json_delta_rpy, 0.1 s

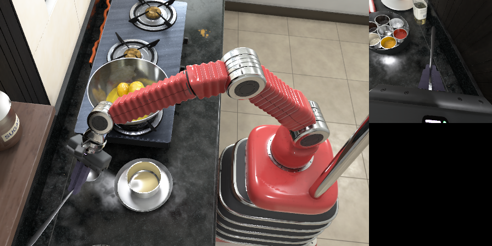R 747 280 111, 33 46 -82, 87 -48 8, 8. Camera 434 759 1242, -1 -56 -83, -99 -8 6

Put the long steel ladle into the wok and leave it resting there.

{"arm": {"grip": 0.00}}
